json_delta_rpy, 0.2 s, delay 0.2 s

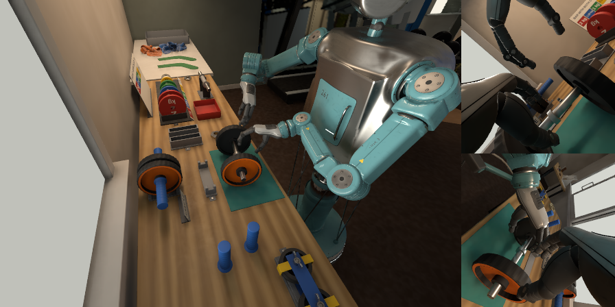R 421 -152 1005, 34 -7 -94, 16 99 -1, 67, tips 15 5 125, 21 88 126, 4 87 125. L 419 -56 927, 54 -7 -84, -80 26 -54, 69, tips 15 -5 125, 22 -88 126, 4 -90 126. Base. Camera 692 589 1479, -22 -73 -65, -96 29 0

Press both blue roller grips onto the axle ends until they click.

{"right": {"grip": 0.75}, "left": {"position": {"x": -3.9, "y": 18.8, "z": 9.5}, "rotation": {"roll": 2.9, "pitch": 3.8, "yaw": -6.0}, "grip": 0.76}}
